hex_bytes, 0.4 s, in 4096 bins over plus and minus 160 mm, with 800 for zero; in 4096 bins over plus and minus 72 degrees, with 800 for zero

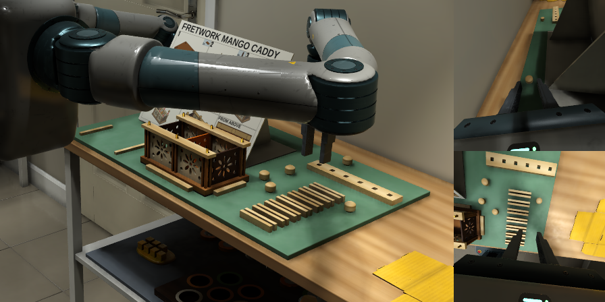R 208 582 1418, 0 100 0, 67 0 -74, 38. L 4 694 2081, 64 65 -41, -53 0 -85, 42. Camera 747, 2 38 92, 100 -5 0

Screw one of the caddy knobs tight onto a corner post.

800800800800800800B42810803804800800800AC5
